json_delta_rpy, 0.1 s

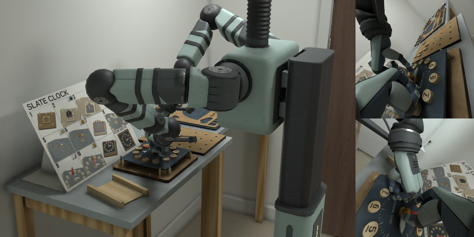R 405 -25 81, -1 0 -100, 50 87 -1, 11, tips 13 23 105, 13 56 105, 5 37 61, -8 34 56. L 373 5 48, 17 -15 -97, -73 65 -23, 0, tips 18 -37 67, 15 -36 103, 5 -36 62, -8 -34 55. Base. Camera -425 1337 741, 45 -83 -34, -88 -48 0

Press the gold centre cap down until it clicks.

{"right": {"position": {"x": 0.0, "y": 0.1, "z": -3.1}, "middle": {"middle_x": 0.2, "middle_y": -0.1, "middle_z": 1.3}}}
